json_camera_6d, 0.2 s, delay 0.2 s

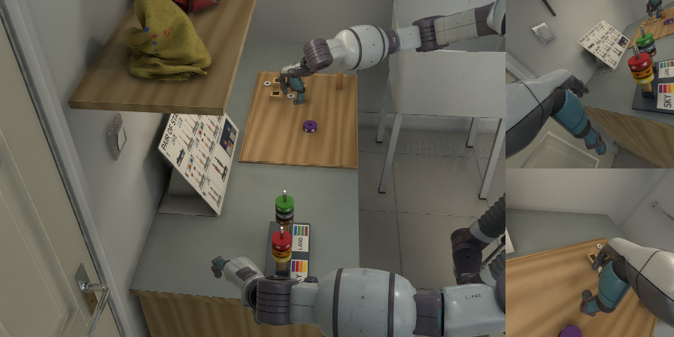R 138 -256 1984, 0 77 63, -45 -57 69, 35, tips 23 20 139, 23 96 140, 9 54 93. L -28 293 1288, -11 58 80, 58 69 -42, 119, tips 22 14 152, 30 -130 154, 6 -130 154. Base. Camera 1225, -4 -74 -67
{"right": {"position": [0.138, -0.256, 1.984], "rotation": [-0.891, 0.287, -0.351, -0.454, -0.566, 0.688], "gripper": 0.035, "thumb": [0.023, 0.020, 0.139], "index": [0.023, 0.096, 0.140], "middle": [0.009, 0.054, 0.093]}, "left": {"position": [-0.028, 0.293, 1.288], "rotation": [0.804, -0.423, 0.418, 0.584, 0.693, -0.422], "gripper": 0.119, "thumb": [0.022, 0.014, 0.152], "index": [0.030, -0.130, 0.154], "middle": [0.006, -0.130, 0.154]}, "base": [0.000, 0.000, 0.000]}

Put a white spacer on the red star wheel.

{"right": {"position": [0.147, -0.306, 2.067], "rotation": [-0.973, 0.176, -0.149, -0.229, -0.660, 0.716], "gripper": 0.035, "thumb": [0.023, 0.020, 0.138], "index": [0.023, 0.096, 0.140], "middle": [0.009, 0.054, 0.093]}, "left": {"position": [-0.028, 0.293, 1.288], "rotation": [0.804, -0.423, 0.418, 0.584, 0.693, -0.422], "gripper": 0.119, "thumb": [0.022, 0.014, 0.152], "index": [0.030, -0.130, 0.154], "middle": [0.006, -0.130, 0.154]}, "base": [0.000, 0.000, 0.000]}
